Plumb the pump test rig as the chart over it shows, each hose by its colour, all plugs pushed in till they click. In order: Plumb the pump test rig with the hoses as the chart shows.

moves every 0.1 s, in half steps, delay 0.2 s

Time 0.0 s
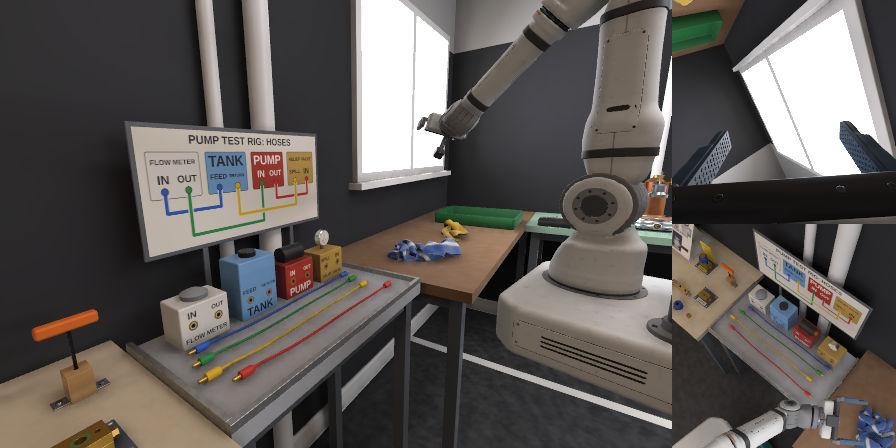C511 R586482518504507600404471506110e631424400

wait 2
R494502498498500506500
R488506497495502514500
R478510495491504521500
R468516492488504529500
R457520485484504539500
R445526479479506547500
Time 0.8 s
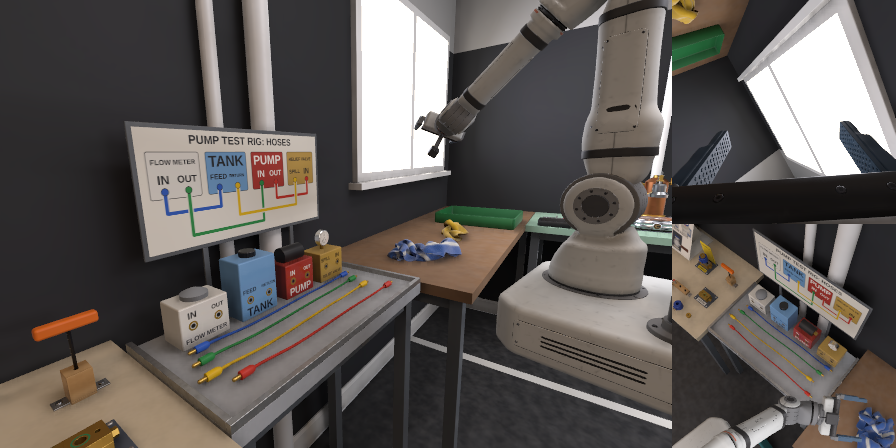C511 R583483518505512599408461509110e631424401

R432528470475508555500
R418534461470508558500
R405536448466508564500
R394536435464510568500
R383536421458512570500
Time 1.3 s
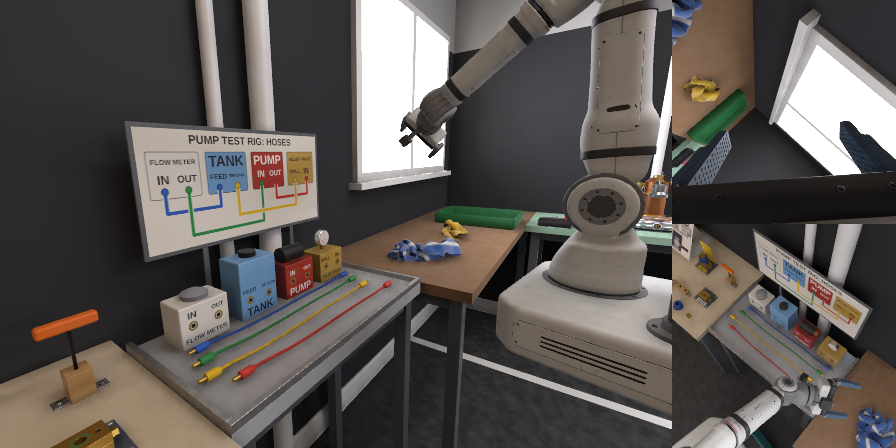C511 R566491510501534594435429526110e628424403

R373534408454512569500
R368528394450512569500
R367520380448512567500
R368512370446512565500
R374506364444512559500
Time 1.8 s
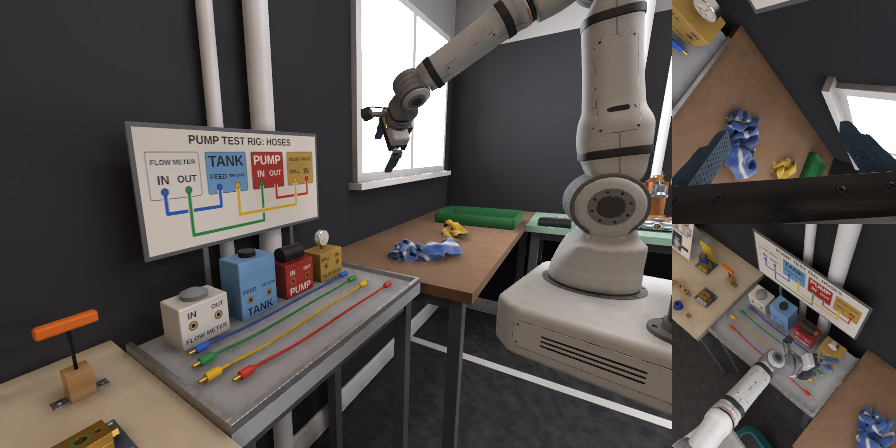C511 R535499487481562576488422561110e624424404

R384498363443512553500
R394492365445512547500
R408484370449512541500
R423482381454510533500
R436482396458506528500
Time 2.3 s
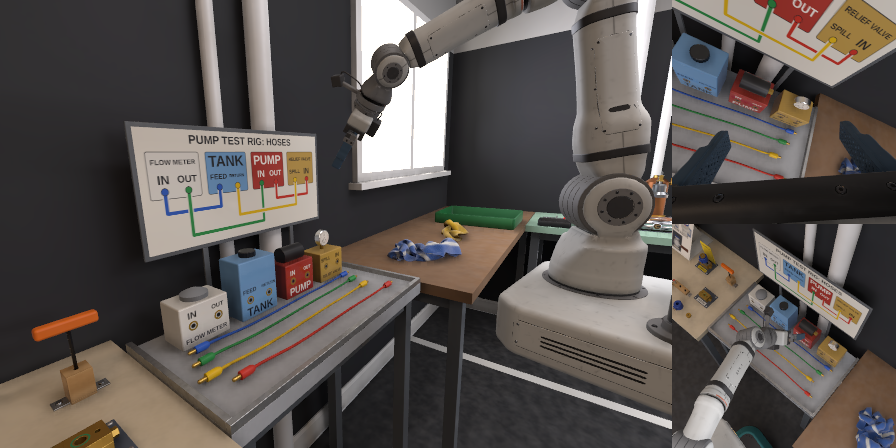C511 R505499452454576546527463589110e619425404

R451484415465504522500
R464486436473504516500
R478490459483502509500
R489494481492500506500
hold
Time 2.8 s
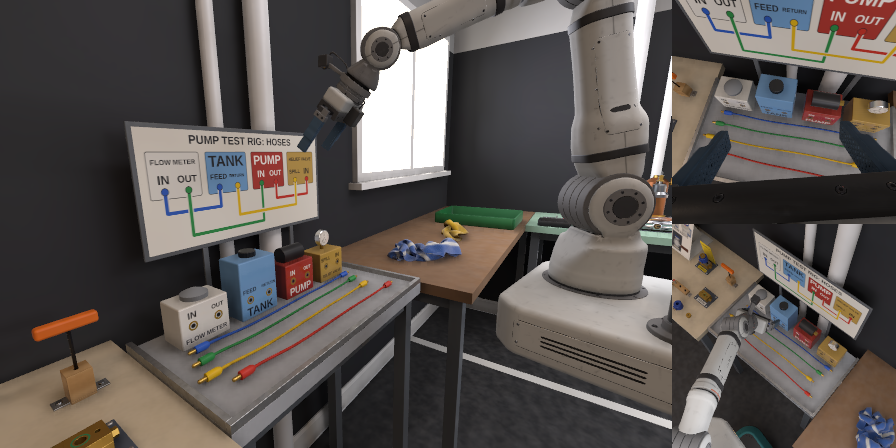C511 R492495430441577526537497593110e616425403

hold
R502500500
hold
R500502500
R500506500e498508500
R500516500e500518500
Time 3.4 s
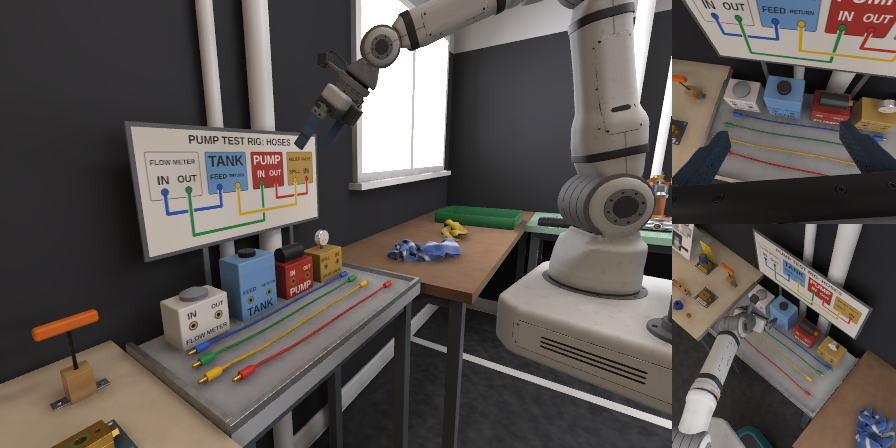C511 R491495428440576524537500593110e616425402

R500524500e500526500
R500532500e500534500
R500540500e500540500
R500550500e498544500
R500556500e496544500
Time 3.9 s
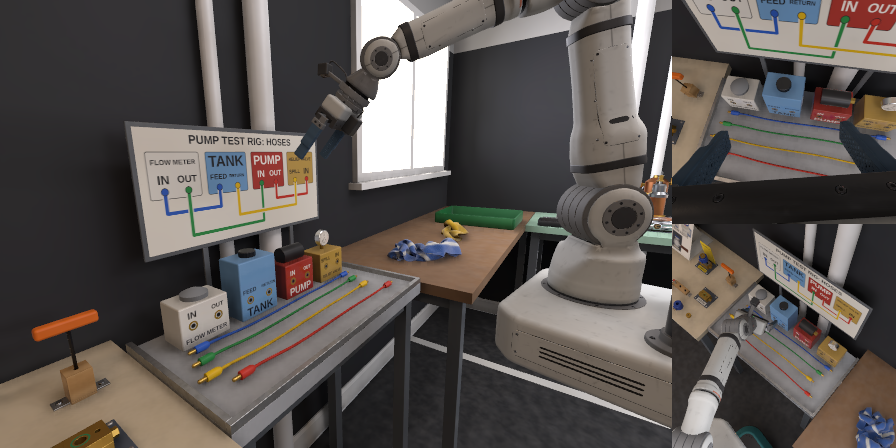C511 R491501428440576524537500593110e616430402

R502550500e498544500
R502546500e500544500
R500542500e500544500
R500544500e498544500
R500542500e500544500
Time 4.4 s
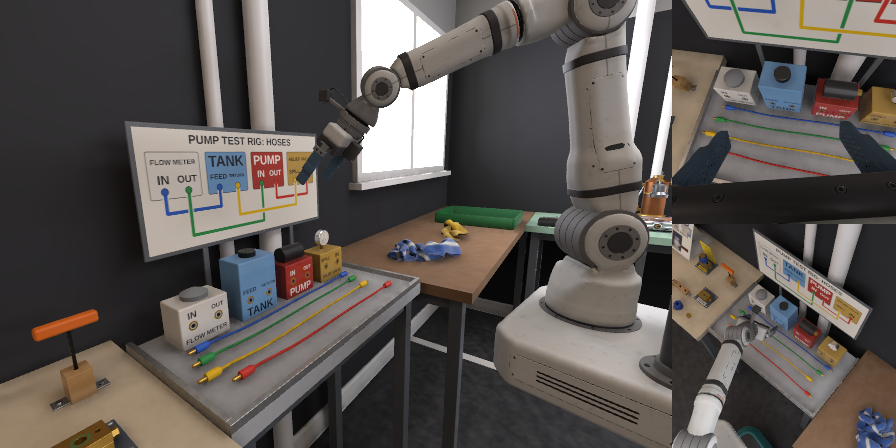C511 R491513428440576524537500593110e615441403

R500542500e500544500
R500542500e500544500
R500544500e498544500
R500542500e500544500
R500544500e500544500
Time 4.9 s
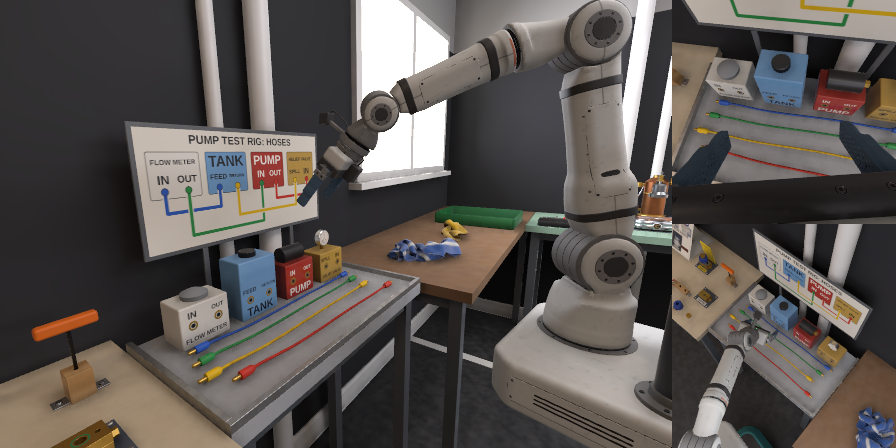C511 R491525428440576524537500593110e615452403

R500544500e500544500
R502544500e500544500
R500544500e500544500
R500542500e500544500
R500544500e498544500
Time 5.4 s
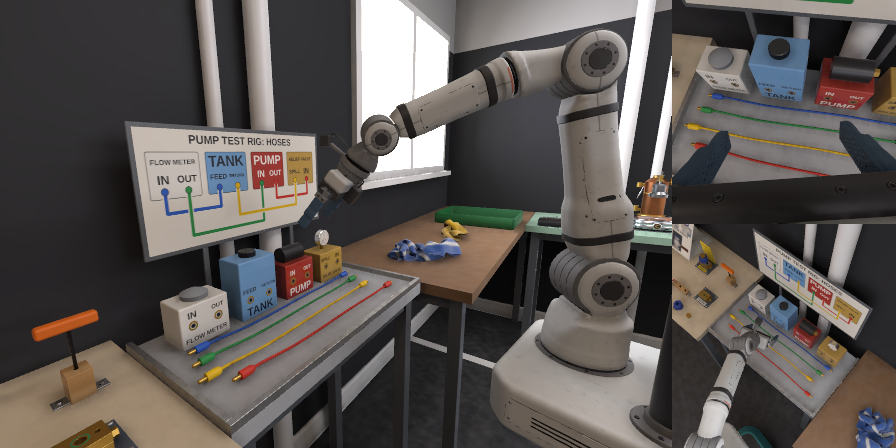C511 R491536428440576524537500593110e615463403

R500542500e500544500
R500542500e500544500
R500542500e500544500
R500542500e500544500
R500542500e500544500
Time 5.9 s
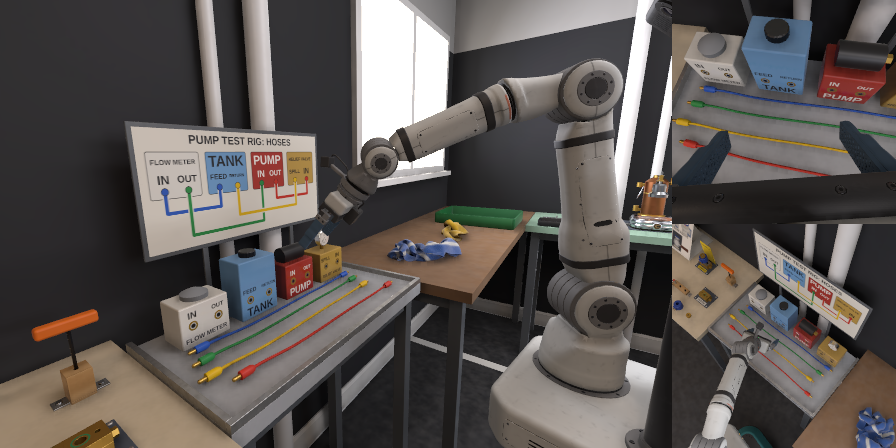C511 R491547428440576524537500593110e615475403

R500544500e500544500
R502544500e500544500
R502544500e500544500
R500542500e500544500
R500542500e498544500
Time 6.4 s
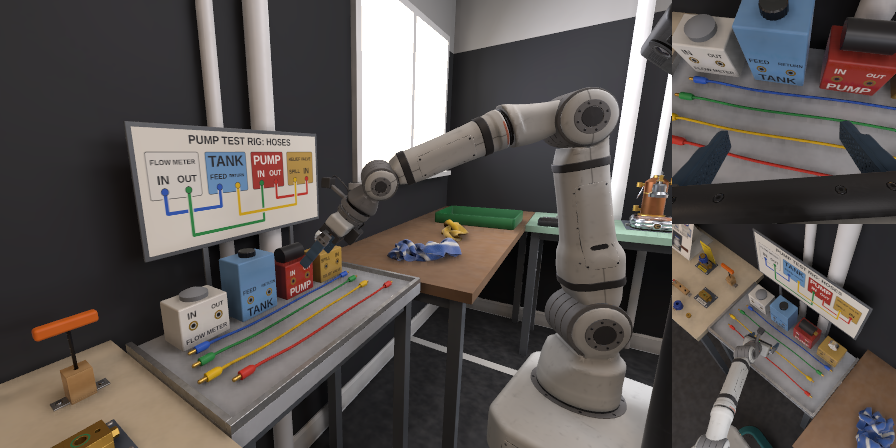C511 R491558428440576524537500593110e615486403

R500538500e500544500
R500532498e502544500
R500522500e502534500
R500514500e500518500
hold
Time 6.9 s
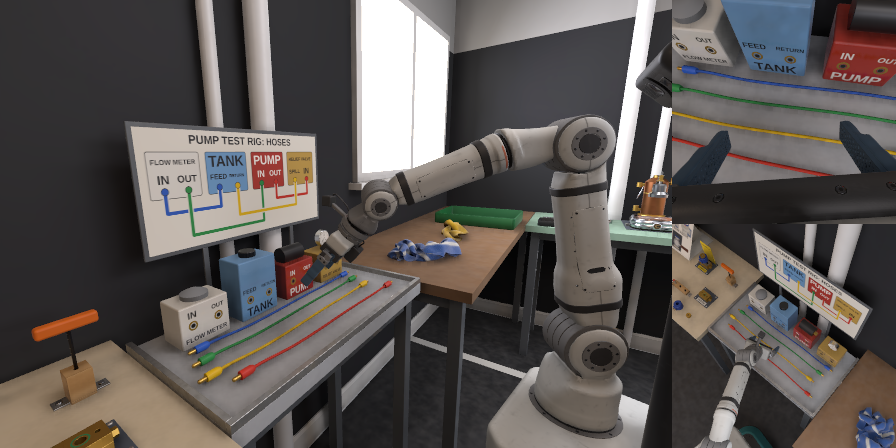C511 R491567428440576524537500593110e616497402

hold
hold
hold
R483504491502490498492
R461508480506478498482
R444510473510468499500
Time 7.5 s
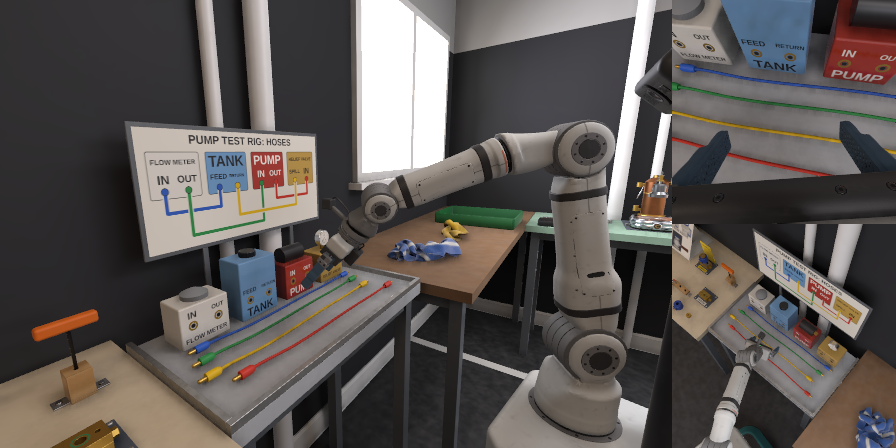C511 R491569428440576524536500593110e616499402

R442512470512462499475
R438510468512460499500
R436512468512460501482
R438512468510462503500
R438512468510462503488
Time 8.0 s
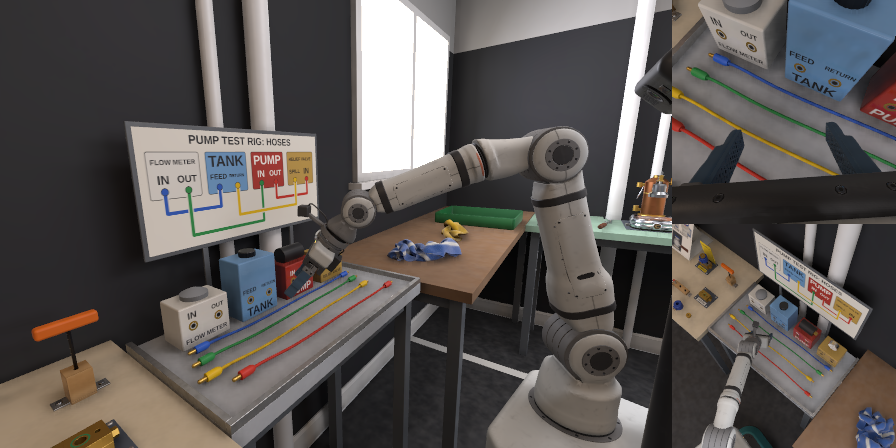C511 R476571421436576512507490599078e605501403

R438510466512460503500
R438510466512460505489
R440510468512460505500
R438510468510462505489
R438510466510462507500
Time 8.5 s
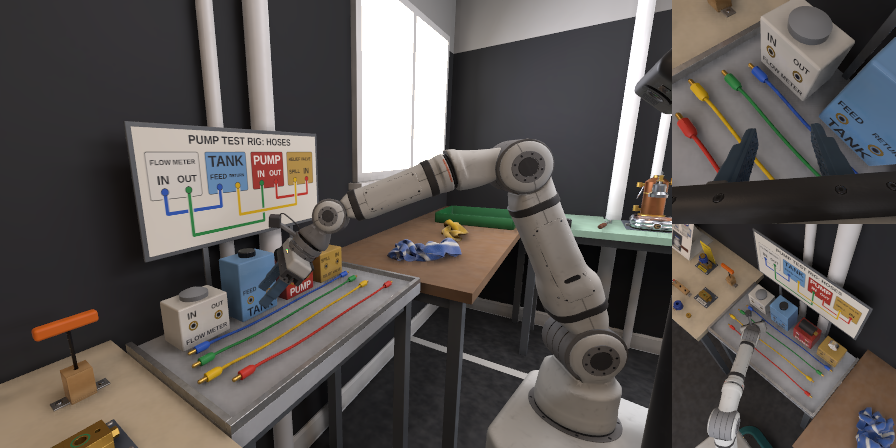C511 R461574413433574497474480594052e591506405

R440510466509460509489
R442510468509460509500
R444510471508464506493
R452508473506470506500
R463506480506476506500
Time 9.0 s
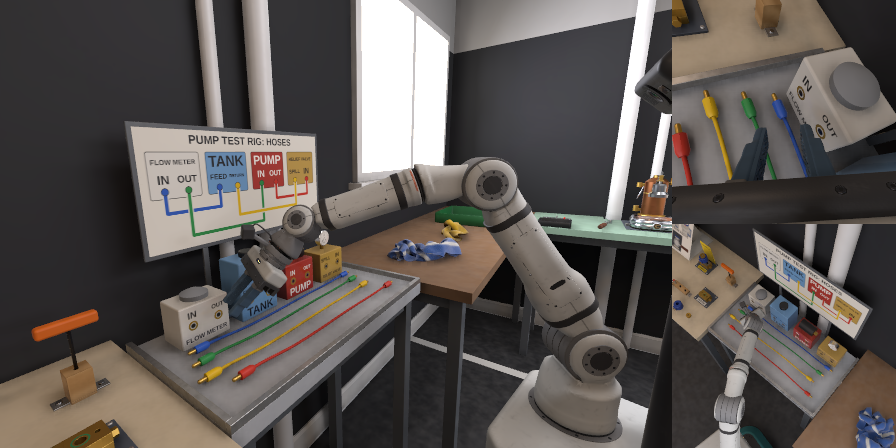C511 R445577404433572480445470578028e577514406

R479502489504486504500
hold
hold
hold
R486524499498504500500
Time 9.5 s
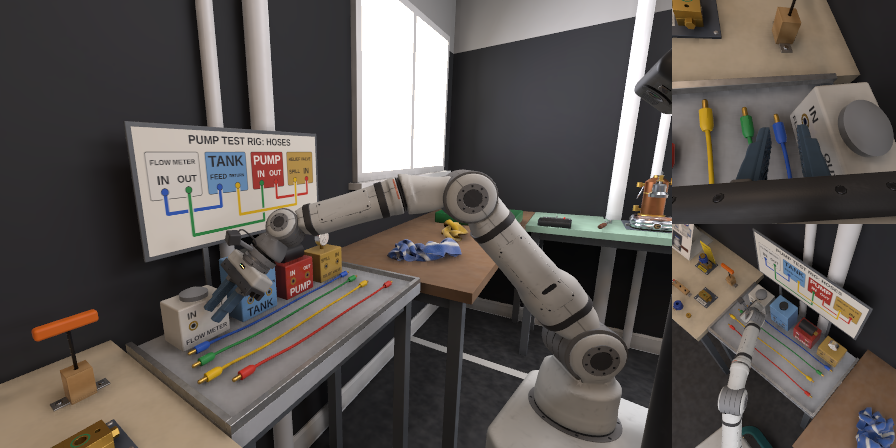C511 R439578401434570473436466569026e569520407

R472546498496508500500
R468560496496510498500
R478556499498508498500
R488548499
R496544500498502500500
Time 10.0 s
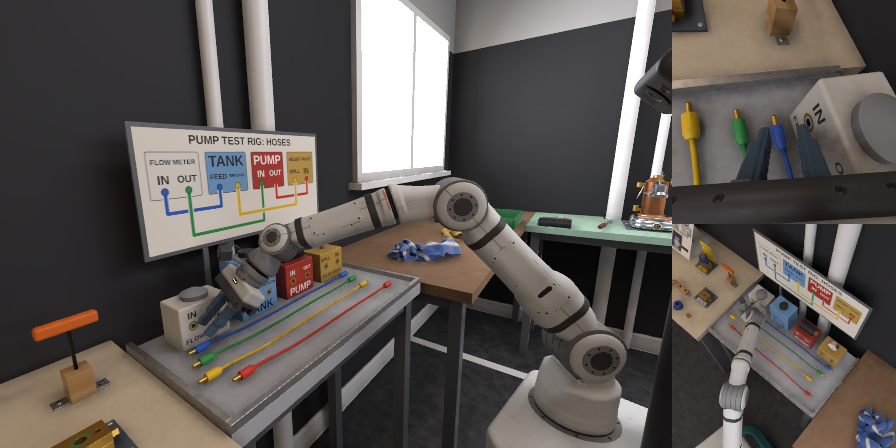C511 R434587400434570475439468572026e564524407

R506526496492500496500
R512512493487500489500
R513502491483500485500
R515502489481500485500
R515506489481500485500
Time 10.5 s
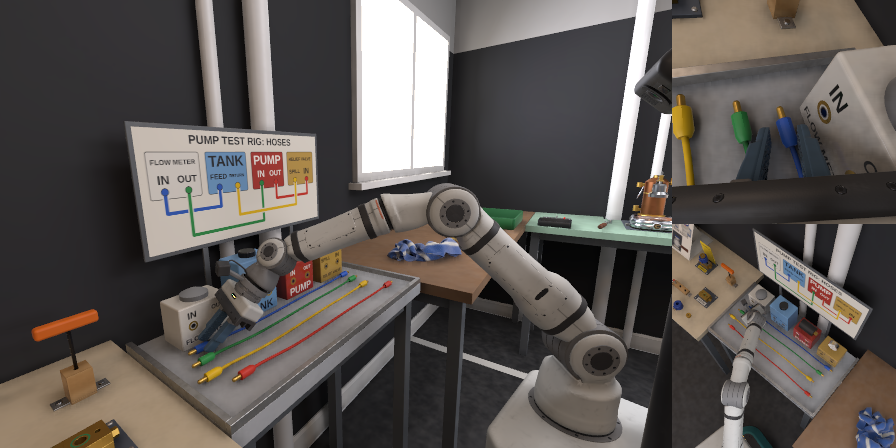C511 R434595400436571472439474574026e561527407

R515506489483500485500
R508502492489500489500
hold
R500500500
R500500502500500500474
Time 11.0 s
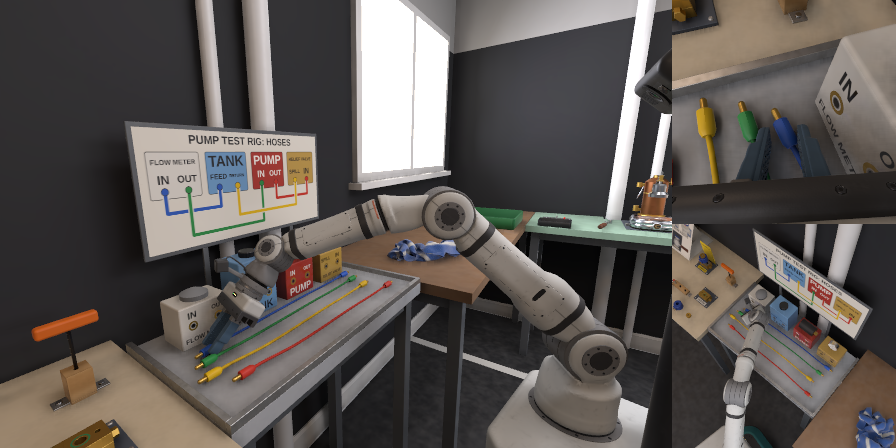C511 R437596397445574461437493577026e560529409

hold
hold
hold
hold
hold
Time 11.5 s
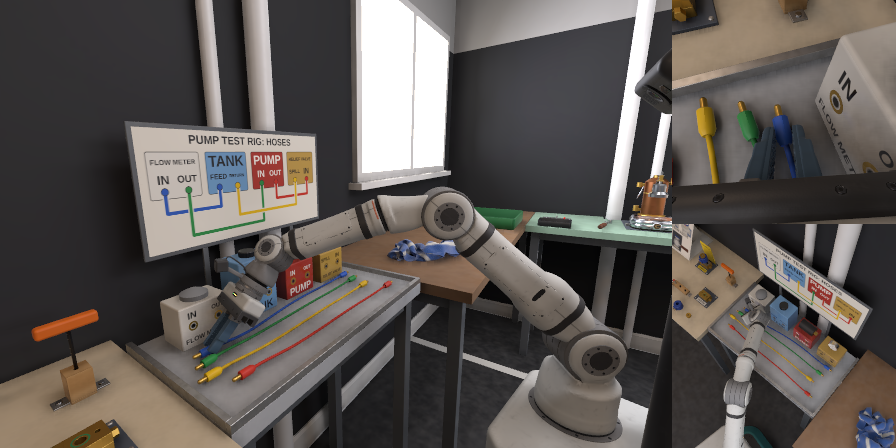C511 R437596397445574461437493577016e559529409

hold
hold
R506472504500506500500
R511444511500514500500
R517422515500522500500
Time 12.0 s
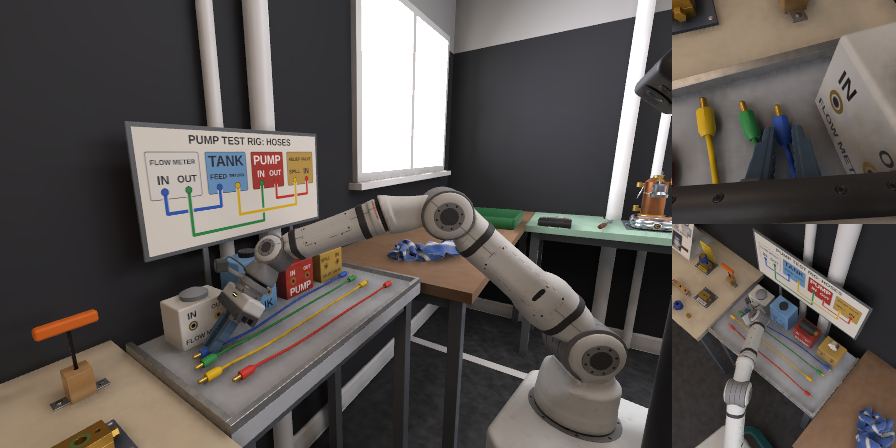C511 R437596397445574461437494577015e559529409

R517426513498530500500
R514448503498534500500
R508472494498538498500
R505492488498538498500
R503496488498538498500
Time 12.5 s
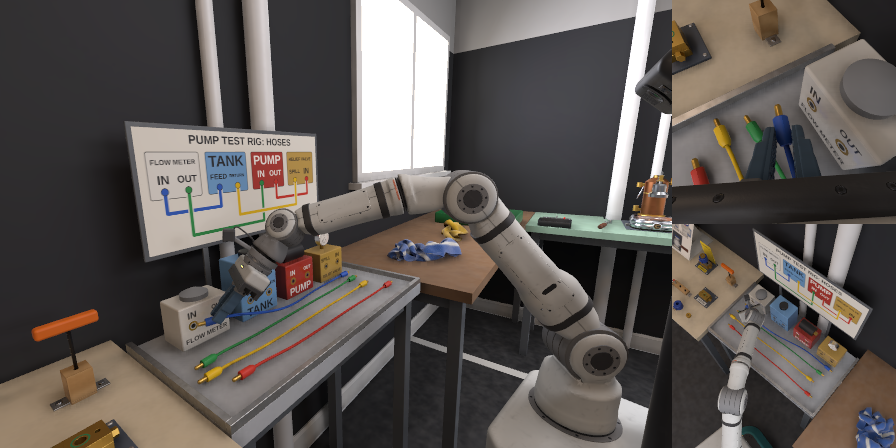C511 R441580400437574474457495590015e569520407

R505498486500538500500
R503500486500540500500
R505498486498540500500
R505496486498540500500
R505498488498538500500
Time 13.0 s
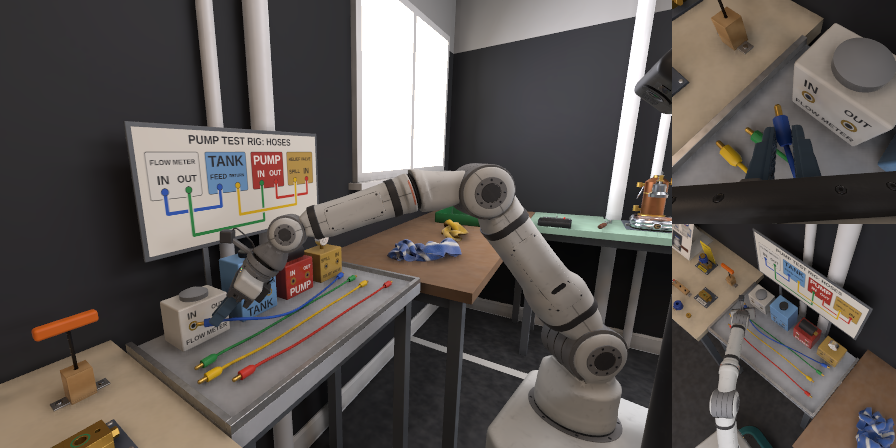C511 R442579396433574496489496599015e573517401

R505498488498538500500
R505498488498540500500
R507498486498540500500
R507498486498540502500
R505500488498538502500
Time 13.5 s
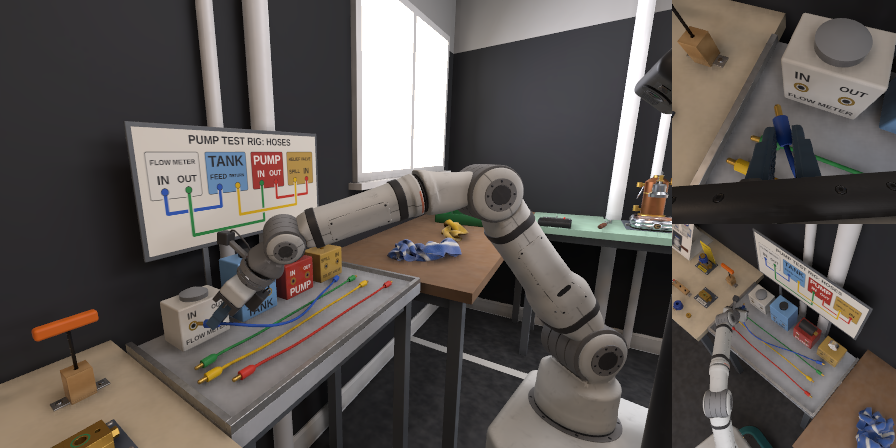C511 R443579393435574517523498597015e573517394

R498510494498538502500
R490520503498536500500
R481532513498528500500
R477536519500520500500
R483524515
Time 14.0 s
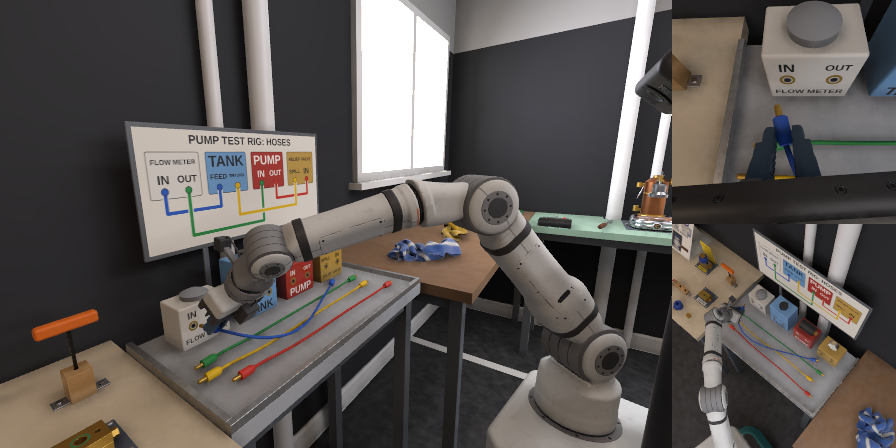C511 R442581392443574535553500585015e568522389

R494508506
hold
hold
hold
hold
hold
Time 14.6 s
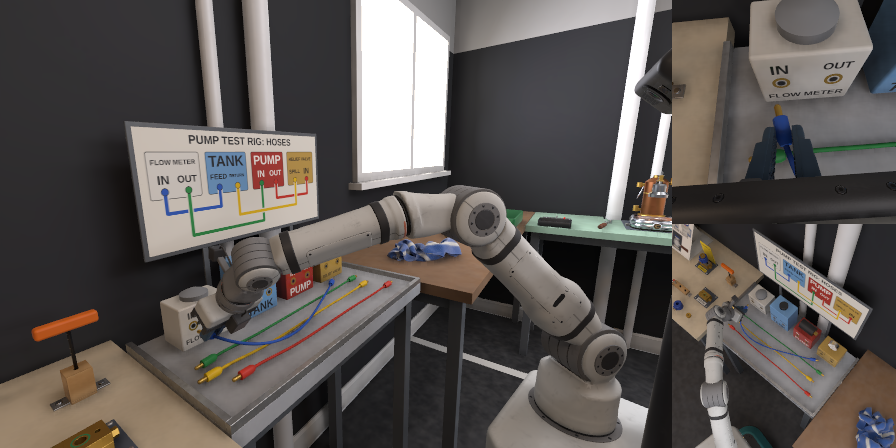C511 R440585394445574539558500581015e563526388

hold
R491498509
R481496517
R475498523
R475498519
R477502517
R479506515
R479504515
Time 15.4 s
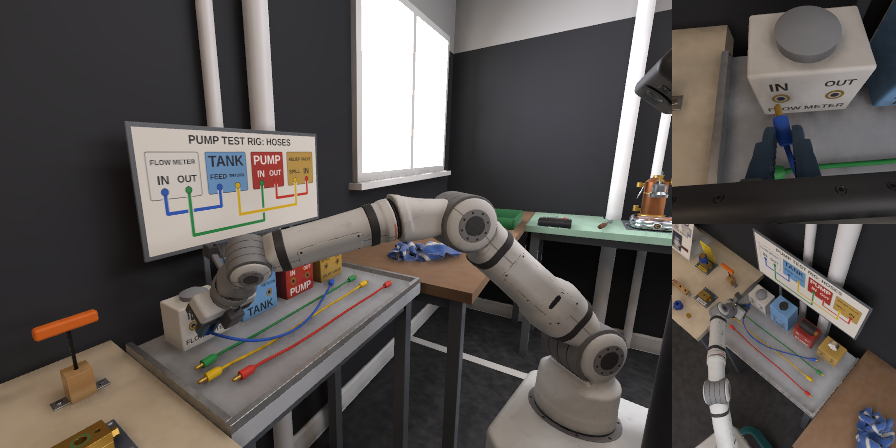C511 R435585398446574539558500581015e559530389

R473504522
R468502530502502504500
R468502532
R474502530
hold
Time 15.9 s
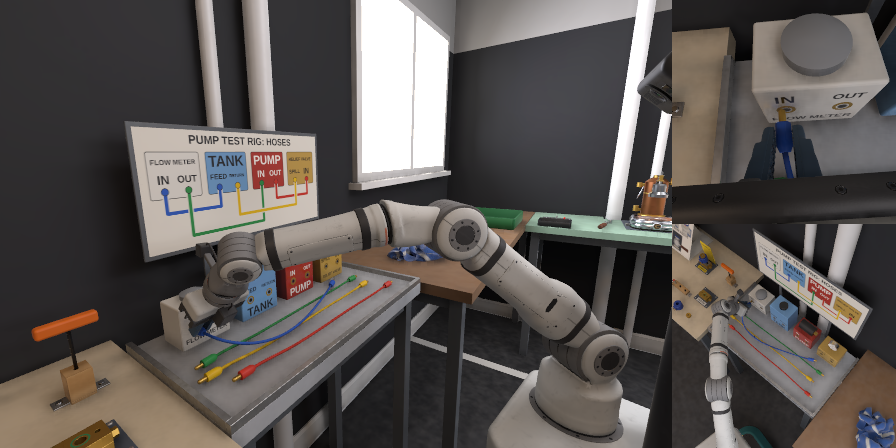C511 R432585399446576537557501582016e555533390

R487504523
hold
R489504521
R495502516
R504500508
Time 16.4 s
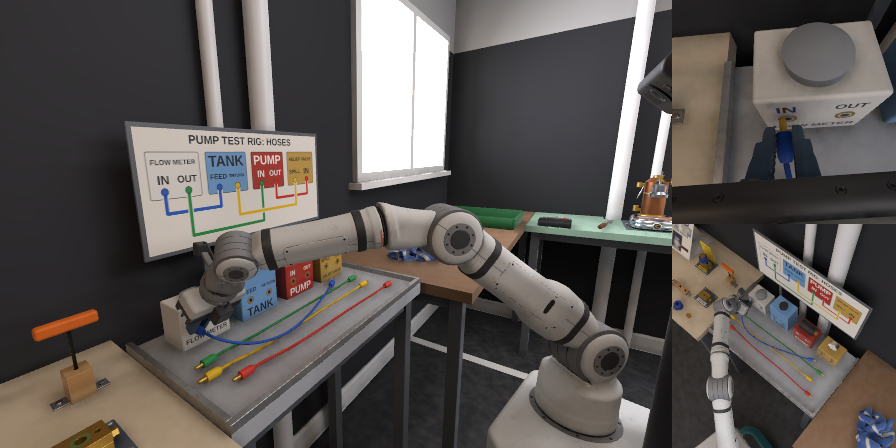C511 R430585400446576537558501582015e554535391

R510498503
R510498495502502500500
R509498491
hold
hold
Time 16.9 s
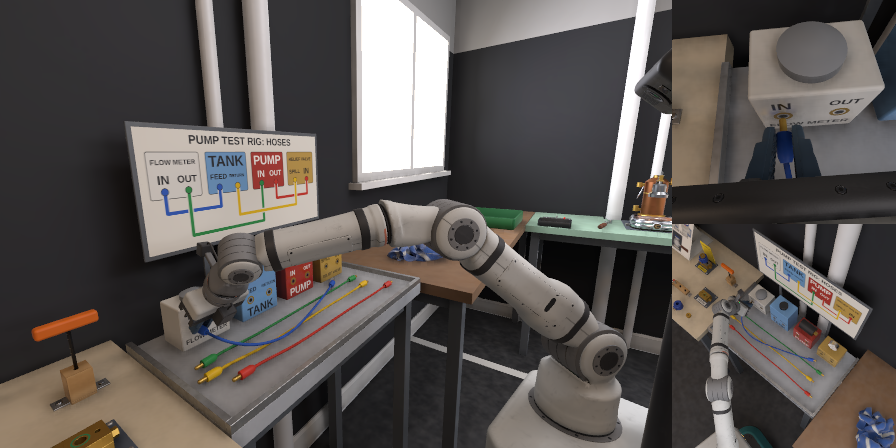C511 R432585400446574539559500581015e556533390

hold
hold
R500500502
R498502506
R494502508
R490502507
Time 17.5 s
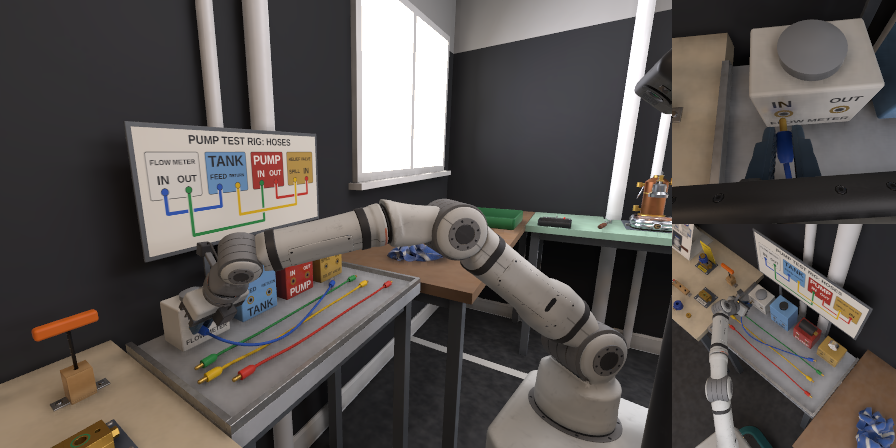C511 R432585400446574539559500581015e556533390

R487502509
R487500509
hold
R494498504
hold
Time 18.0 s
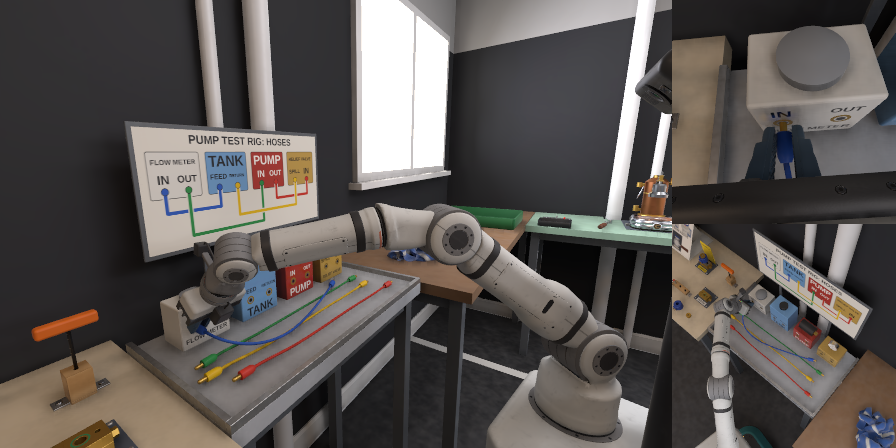C511 R430585402447575539559500581015e554535391

hold
R490500505
R488500507
R490498507
hold
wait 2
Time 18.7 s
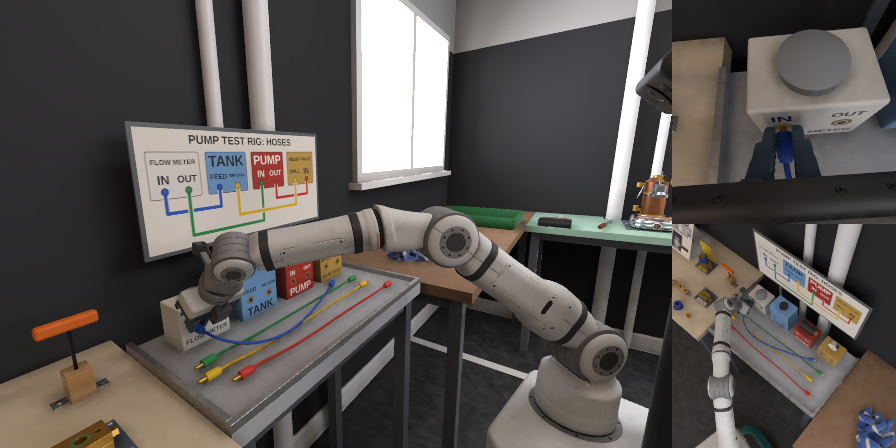C511 R429585402447575539559500581015e553536391

R498498500
R502498498
hold
hold
R502498498500500500510
R502498498500500500507
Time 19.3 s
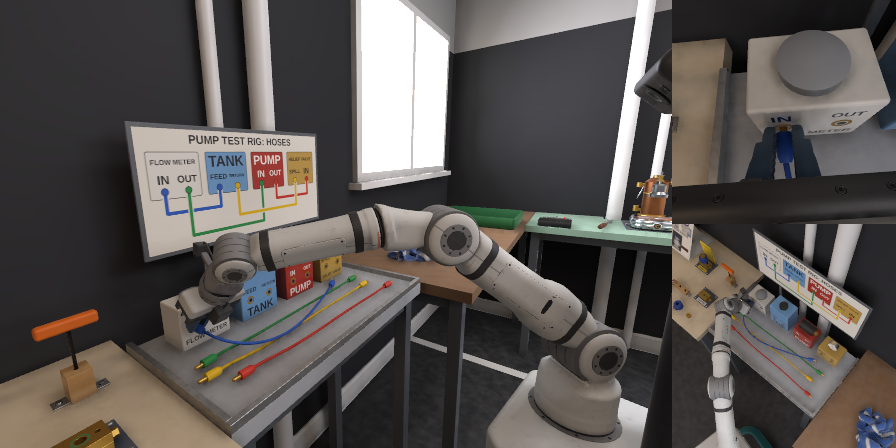C511 R429585402446574539559500581015e554536391

hold
hold
R502500498
R506502494
R513504491
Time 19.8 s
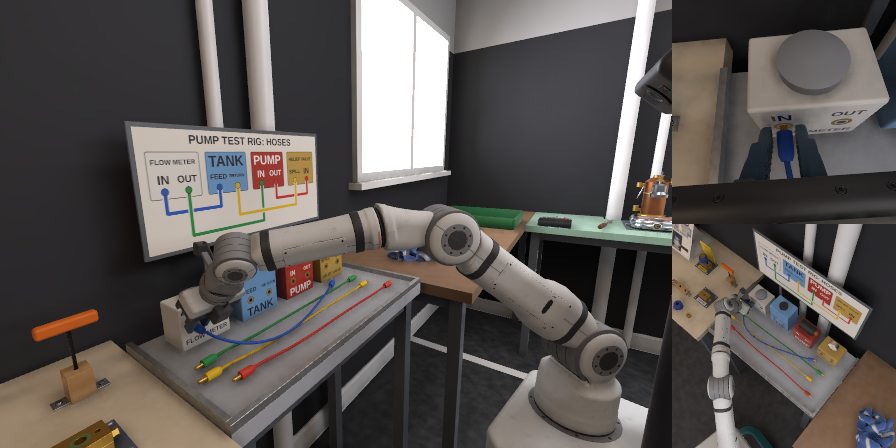C511 R429585402446574539559500581022e554535391

R510504493
hold
hold
R500500500500500500478
hold
hold
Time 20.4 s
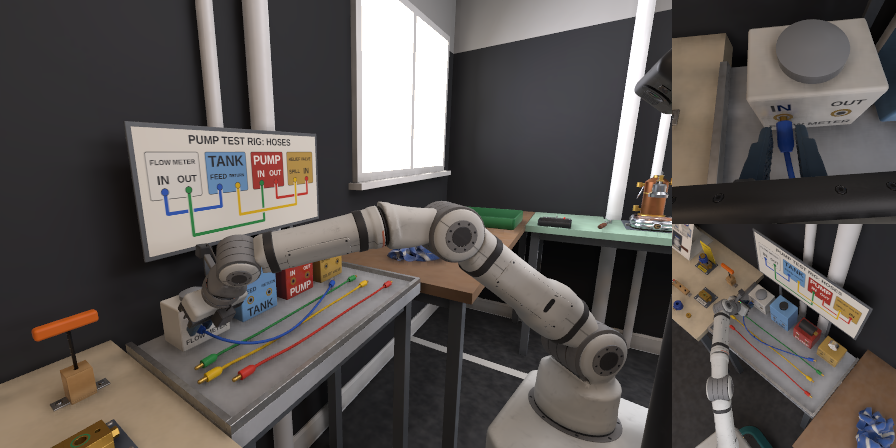C511 R431586401446574539559500581022e555534390

hold
hold
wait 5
R490498507
R479498515
R477498517
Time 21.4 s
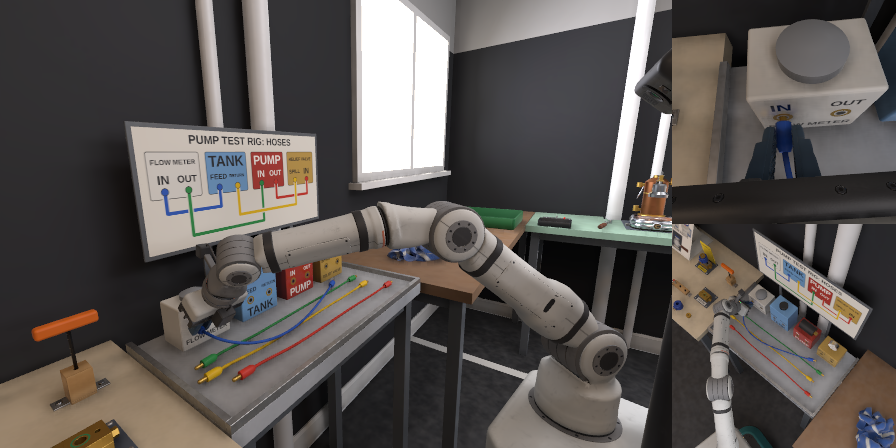C511 R431586401446574539559500581015e555534390

hold
hold
R496500504
R502500498
R504500496
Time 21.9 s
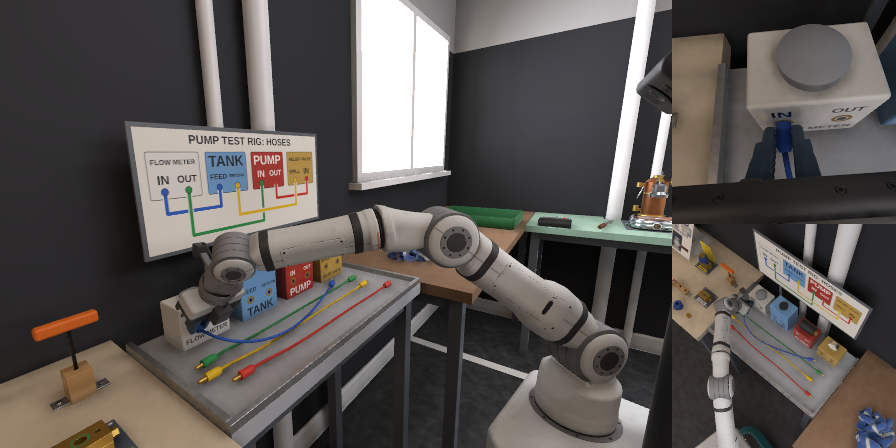C511 R430586402448576538559500581015e553536391

hold
hold
R504498498500500498514
hold
hold
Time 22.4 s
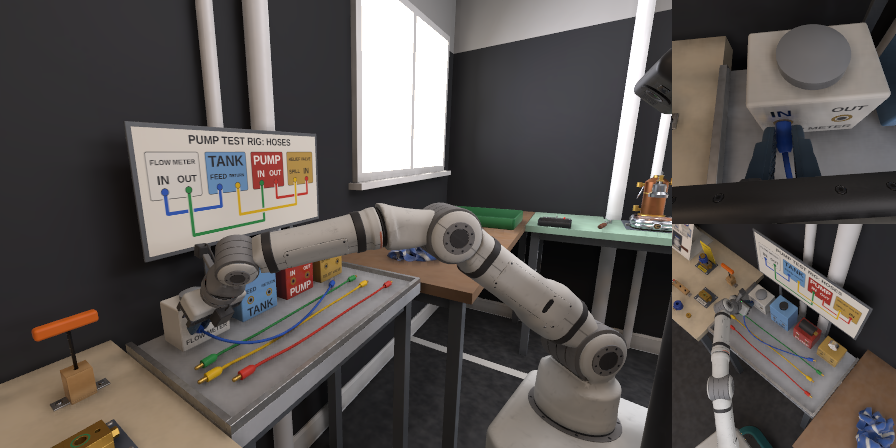C511 R430586402445574539559500581015e554535391

R502498498
R502496498
R517468487
R535440482500502502500
R558434502500512502500
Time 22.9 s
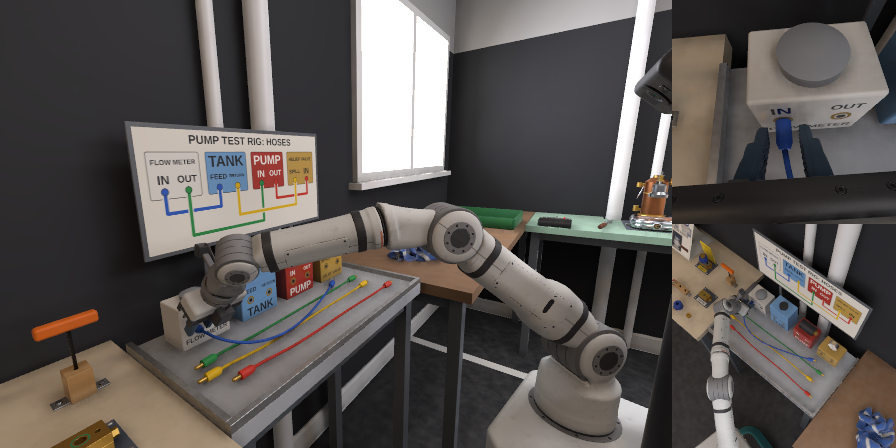C511 R431585401446575539559500581029e555534390

R570454534500522500500
R572478566500530498500
R571494584500534498500
R571508592500538500500
R570508596500538500500
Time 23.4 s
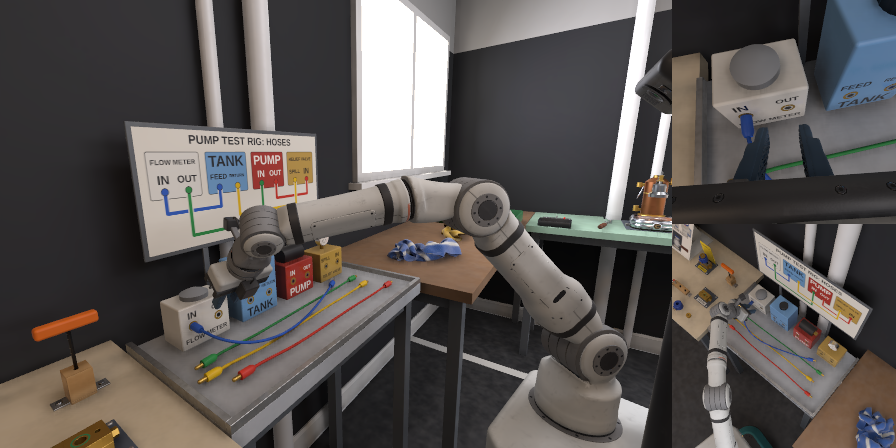C511 R446574408452574547571500571029e566523392

R572506595500538500500
R572508595500538498500
R572508595500538498500
R572508595500538498497
R574508597500540500500
